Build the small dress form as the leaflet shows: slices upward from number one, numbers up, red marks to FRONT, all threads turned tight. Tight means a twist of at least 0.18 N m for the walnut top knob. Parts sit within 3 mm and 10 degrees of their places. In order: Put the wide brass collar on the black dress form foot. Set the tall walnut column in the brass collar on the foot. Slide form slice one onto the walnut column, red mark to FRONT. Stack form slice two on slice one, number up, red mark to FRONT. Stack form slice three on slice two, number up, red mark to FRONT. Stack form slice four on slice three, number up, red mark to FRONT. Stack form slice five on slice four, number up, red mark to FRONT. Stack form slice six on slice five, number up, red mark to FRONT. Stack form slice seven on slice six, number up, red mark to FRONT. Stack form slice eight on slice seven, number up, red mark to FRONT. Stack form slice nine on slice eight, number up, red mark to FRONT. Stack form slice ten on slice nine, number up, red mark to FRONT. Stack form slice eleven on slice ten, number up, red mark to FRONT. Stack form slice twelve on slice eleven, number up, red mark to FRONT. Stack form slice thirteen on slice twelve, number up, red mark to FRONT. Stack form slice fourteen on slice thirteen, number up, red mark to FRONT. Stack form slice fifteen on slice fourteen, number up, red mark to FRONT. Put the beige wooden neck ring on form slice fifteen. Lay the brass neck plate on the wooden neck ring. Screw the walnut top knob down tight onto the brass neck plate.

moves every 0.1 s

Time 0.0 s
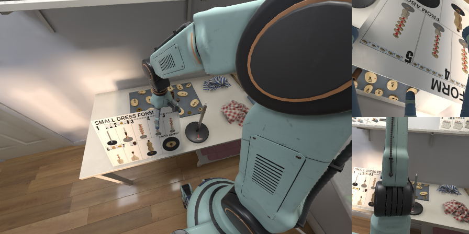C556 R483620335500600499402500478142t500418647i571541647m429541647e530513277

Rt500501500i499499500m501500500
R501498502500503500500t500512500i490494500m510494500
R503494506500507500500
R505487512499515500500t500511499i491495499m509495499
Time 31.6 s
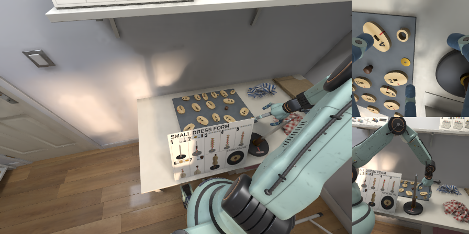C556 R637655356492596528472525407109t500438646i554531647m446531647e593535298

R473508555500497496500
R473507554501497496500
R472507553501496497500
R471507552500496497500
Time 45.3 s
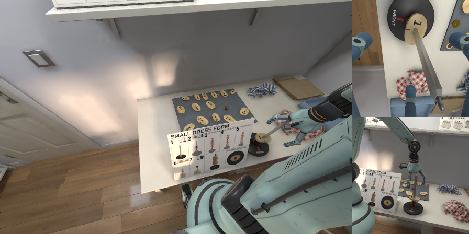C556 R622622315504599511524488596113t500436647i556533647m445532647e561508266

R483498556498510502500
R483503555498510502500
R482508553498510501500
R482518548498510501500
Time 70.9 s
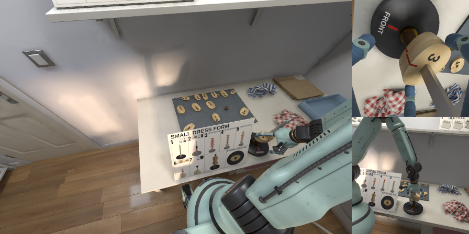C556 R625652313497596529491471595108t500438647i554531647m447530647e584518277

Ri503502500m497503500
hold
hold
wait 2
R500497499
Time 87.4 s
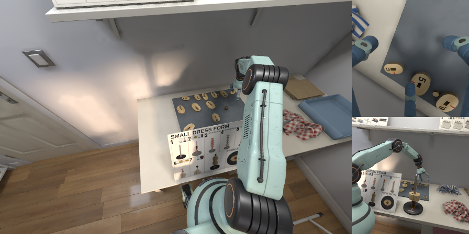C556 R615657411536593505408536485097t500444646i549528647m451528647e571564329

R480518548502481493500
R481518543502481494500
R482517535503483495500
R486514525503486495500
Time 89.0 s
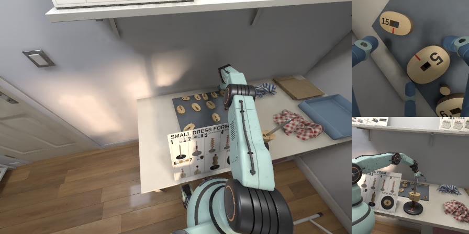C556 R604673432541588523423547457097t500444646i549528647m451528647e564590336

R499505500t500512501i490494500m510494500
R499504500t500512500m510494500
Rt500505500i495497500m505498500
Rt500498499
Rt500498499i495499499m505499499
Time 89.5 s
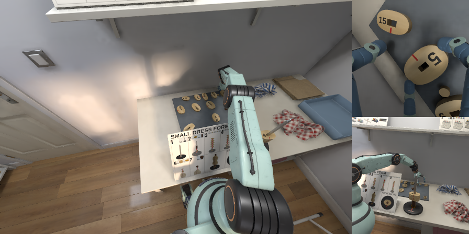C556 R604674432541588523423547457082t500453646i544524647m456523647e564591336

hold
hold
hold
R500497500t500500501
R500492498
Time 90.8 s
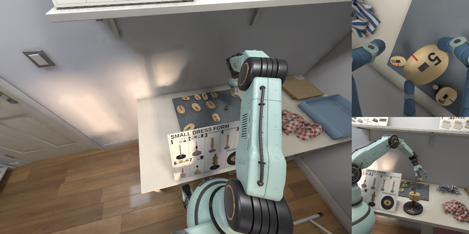C556 R611647406547588504412547494081t500453647i544524646m456523646e564557327

R511462456499523501500
R511462456499522500500
R510463457499522500500
R510462456499523500500
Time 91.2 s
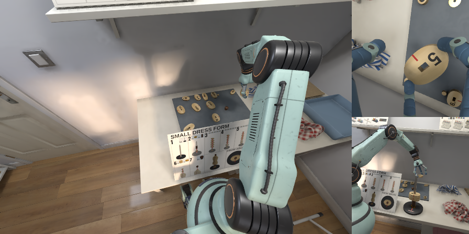C556 R615630387546588489415547522081t500453647i544524646m456523646e565542317

R510462456499523500500
R511461456499522500500
R510463457499522501500
R509462457500522501500
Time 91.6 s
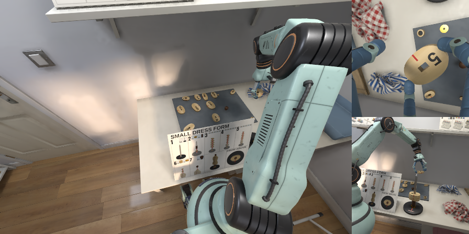C556 R619614367539588475426547549081t500453647i544524646m456523646e566531307

R509462457500522500500
R509463456499522500500
R509468457499522501500
R510474456499522500500
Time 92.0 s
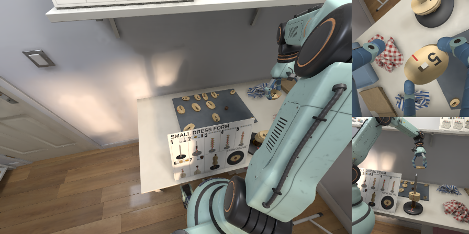C556 R623599348529589464446546570081t500453647i544524646m456523646e567523296

R510482455499522500500
R509490455499522500500
R509495459499520501500
R508499465500517500500
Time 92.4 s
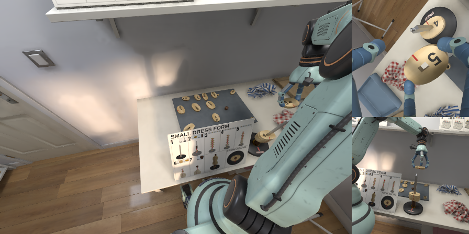C556 R626595331518588457467547582081t500453647i544524646m456523646e568518288

R505500476500512500500
R503500485499507500500
R501500493
R500500498
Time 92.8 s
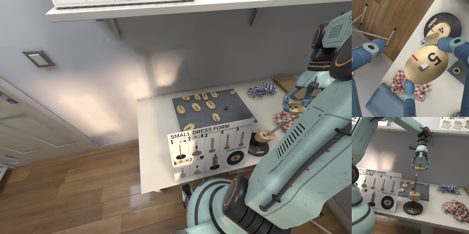C556 R627595323512588455477547585081t500453647i544524646m456523646e569517285

R500500500500500500500
hold
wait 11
R499501496
R498502491
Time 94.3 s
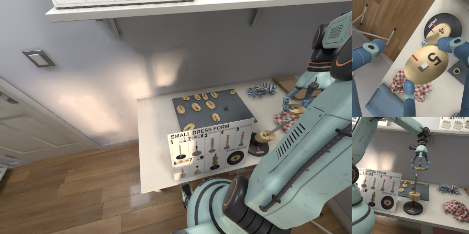C556 R627596322512588455477547585081t500453647i544524646m456523646e568516284

R497504486501500500500
R496505484
R496505485501500501500
R497507489
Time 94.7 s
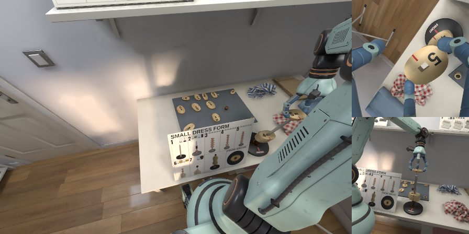C556 R626598316512589456477546586081t500453647i544524646m456523646e566514280

R499508494
R500509499
R500510500
R500511500
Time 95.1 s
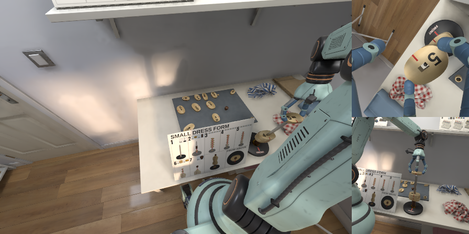C556 R625602315512589456477546586081t500453647i544524646m456523646e566514280

R500512500501500500500
R500512500503500500500
R501511499507500502500
R501511497512500503500
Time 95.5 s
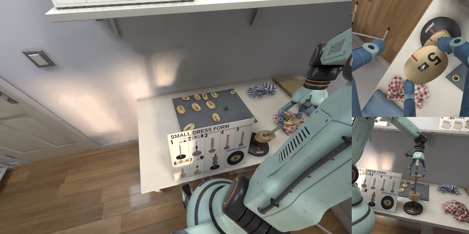C556 R625607315510592463476539589081t500453647i544523646m456523646e567514279

R501511496516500504500
R500511496517499505500
R501512497517499505500
R501512497517500505500
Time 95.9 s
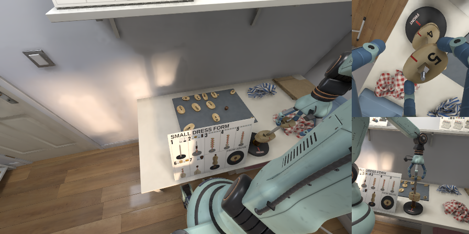C556 R626613314503599487474513596081t500453647i544523646m456523646e565511272

R501512497518500505500
R500512497518500505500
R500513498517500505500
R501513498517500505500
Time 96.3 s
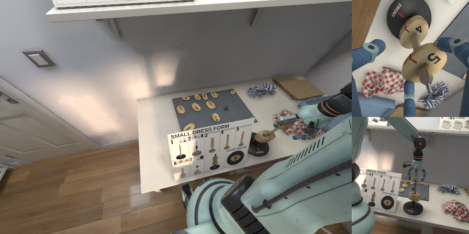C556 R626618314496599513474486596081t500453647i544523646m456523646e564509268

R501513498517500504500
R500515498516500504500
R500522499511499503500
R501531500506499501500
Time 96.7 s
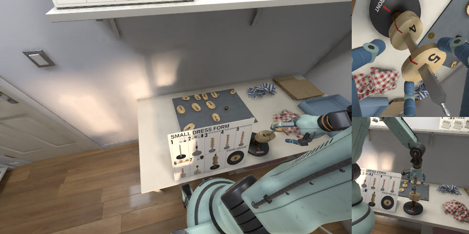C556 R626627314491594533475466591081t500453647i544524646m456523646e569510267

R501538501501500500500
R500540501498500500500
R500535501498500499500
R500527500
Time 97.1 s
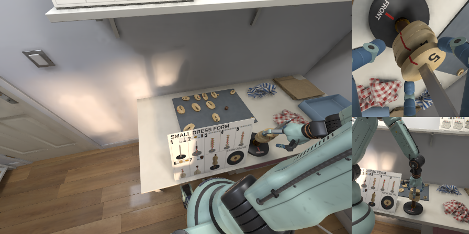C556 R626642314491595531475468591081t500453647i544524646m457523646e579515273

R499517500i495499500
R500509500
Rt500497500i498501501m502501501
R500500500t500493500i502503501m497504501
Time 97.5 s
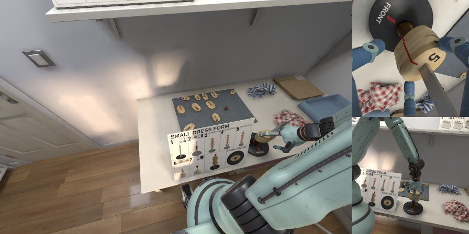C556 R626646314492595531475468591082t500453647i544524646m456523646e582517275

Rt500490500i505505500m494506500
Rt500492500i505504500m494505500
hold
Rm498501500
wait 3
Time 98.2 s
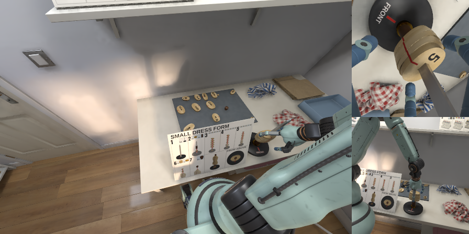C556 R626646314492595531475468591099t500443647i550528647m450529647e582517275

R500498499
R501495498499500500500
R502492491498500500500
R505490483498500499500
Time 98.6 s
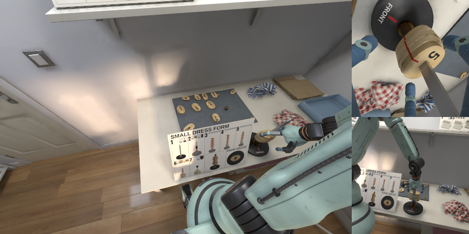C556 R626644312492595530475469592099t500443647i550529647m450529647e581516273

R507491473497500499500
R509491464496500499500
R511493459495500499500
R512493459494500499500
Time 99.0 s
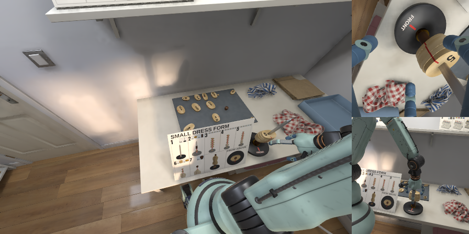C556 R630640297494597525475474593099t500443647i550529647m450529647e579513268

R513494468494498499500
R515494480494496498500t500506500i496498500m504498500
R518494501494492498500
R521494522494488498500m504498500
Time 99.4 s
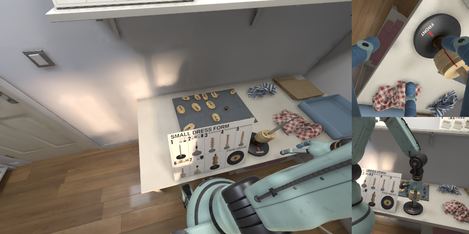C556 R637637289494598517468482593092t500447647i547527647m453527647e580513266

R522494540494485498500i497498500m504498500
R523494552495483497500
R523494557496482497500t500499500i498499500
R520495556496482497500t500504499i493496499m507496499
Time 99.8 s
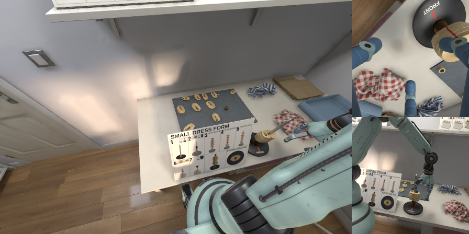C556 R647634309495600507445491583087t500448647i545526647m456526647e587519276

R511498555496482496500t500502500i498499500m503498500
R501502554497482496500t500501500i501500500m499500500
R489507551497482496500t500499500i503502500
R479512550497482496500t500499500
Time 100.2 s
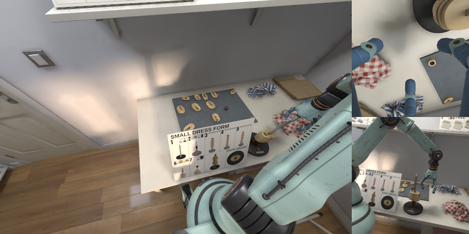C556 R648635332499600500424499565083t500450647i543525647m457524647e589526288

R472514549498482495500
R469514548498482495500
R468514549498482495500
R468515549499482495500
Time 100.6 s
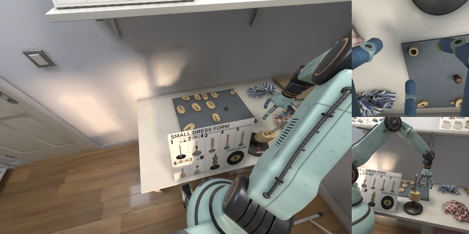C556 R635641353507600496410508542085t500450647i544525647m457525647e583532300

R468515549499482495500
R468514549499482495500
R467515549499482495500
R466515549500482495500
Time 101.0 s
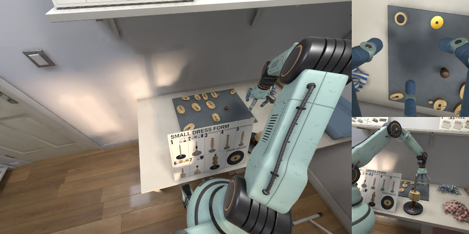C556 R623647372514599497403515519085t500450647i544526647m456525647e577540312

R467514547501483495500
R467515547501482495500
R467515547501482495500
R467515547501482495500
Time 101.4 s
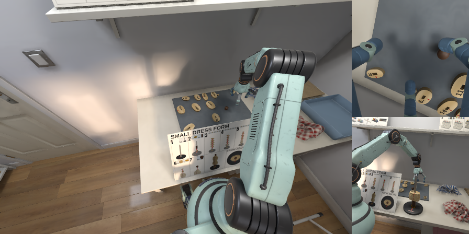C556 R607655396523597502403523489085t500450647i544526647m456525647e569551322

R467515547502482495500
R466515547502482494500
R467515545503482494500
R469516541503482495500
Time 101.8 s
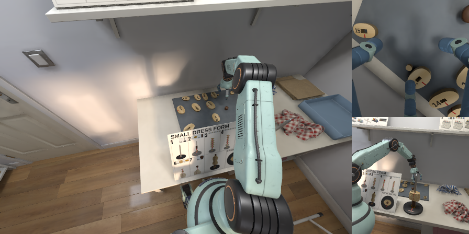C556 R594660414529595509411530467085t500450647i544526647m456525647e561565331

R474515533503484496500
R480514525503487497500
R487510516502490498500
R492507509502494499500
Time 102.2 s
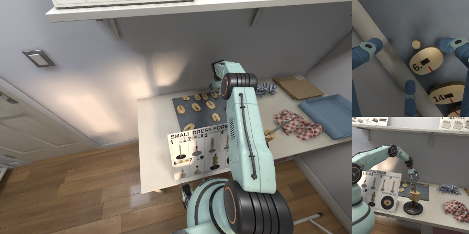C556 R583667428531593520423536448085t500450647i544526647m456525647e556576335

R497503504501497499500
hold
hold
hold
hold
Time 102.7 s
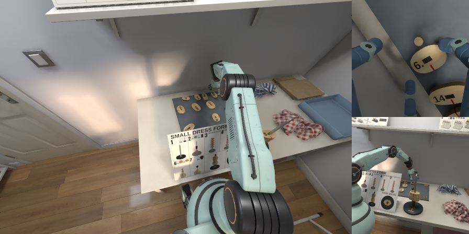C556 R583668429531593521425538446085t500450647i544526647m456525647e556577335

R500503500
R500507500
R500512500
R500514499
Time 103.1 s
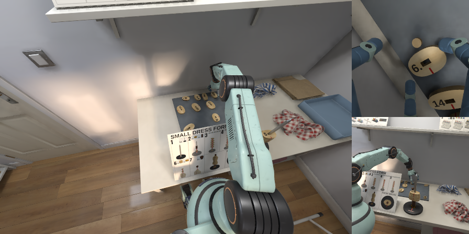C556 R583672429531593521424537446085t500450647i544526647m456525647e556579335

R500512499
R500508500t500506500i495497500m505497500
R499506500t500512500i490494500m511494500
R499504499t500512500i490494500
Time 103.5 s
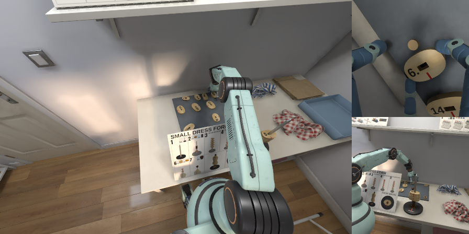C556 R582675428531593521424537446072t500458647i539522647m461522647e556581336

Rt500500499i499500500m501500500
Rt500499499i496499499m504499499
Ri495499499
Rt500504500i492497499m508497499
Rt500504500
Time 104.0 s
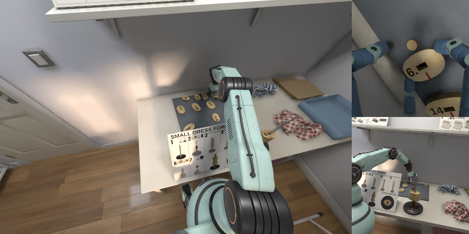C556 R582675428531593521424538446070t500459646i539521646m462520646e556581336

hold
hold
Ri493498499
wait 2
R500497500
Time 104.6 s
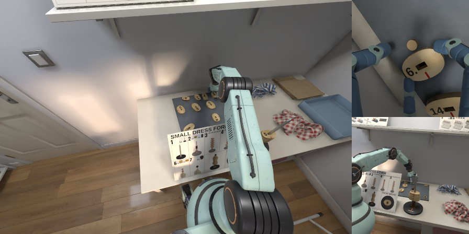C556 R582675428531593521424538446067t500462646i539520646m462519647e556581336

R500492499500501500500
R503486494500507500500
R506480487500514500500
R509475478500523500500
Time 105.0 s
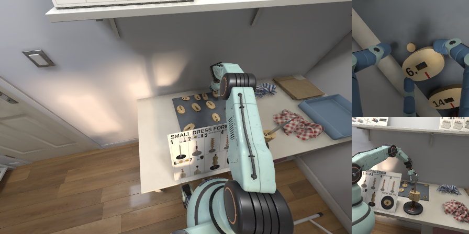C556 R584668424534593517417538458067t500462646i539520646m462519647e556576335

R511473470500532501500
R513473465500538501500
R514473462500542500500
R513474461499543500500
